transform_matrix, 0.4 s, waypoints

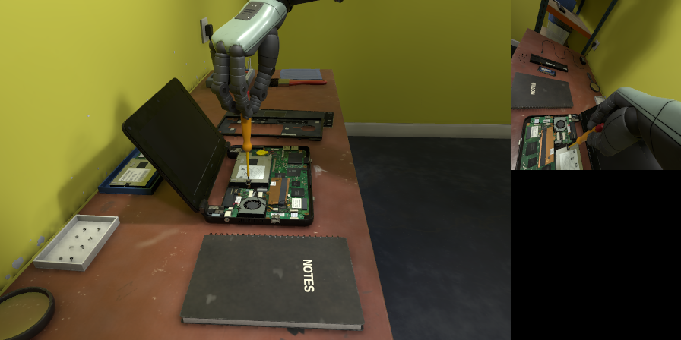R 275 472 162, -3 6 -100, -76 64 7, 3, tips 20 45 148, 31 66 150, 7 68 149, -14 52 67. Camera -289 379 359, 86 13 -49, 13 -99 -4
matrix: -0.646 -0.763 -0.035 0.275 -0.763 0.643 0.064 0.472 -0.027 0.068 -0.997 0.162; gripper: 0.003; thumb: 0.020 0.045 0.148; index: 0.031 0.066 0.150; middle: 0.007 0.068 0.149; ring: -0.014 0.052 0.067

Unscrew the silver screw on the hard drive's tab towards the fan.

matrix: -0.253 -0.966 -0.058 0.275 -0.967 0.251 0.035 0.474 -0.019 0.064 -0.998 0.160; gripper: 0.000; thumb: 0.020 0.061 0.142; index: 0.029 0.059 0.147; middle: 0.007 0.058 0.144; ring: -0.014 0.051 0.068
